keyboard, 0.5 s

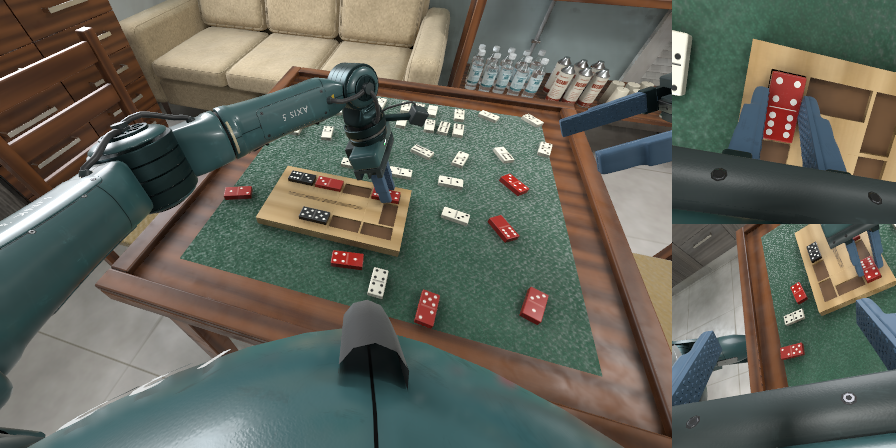R 260 181 263, -84 52 13, 33 29 90, 110. L 99 409 425, 36 93 -11, -29 -1 -96, 26. Base. Head 5 50. Camera 444, 0 77 64, 100 0 0

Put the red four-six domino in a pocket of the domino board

L> r2 z15
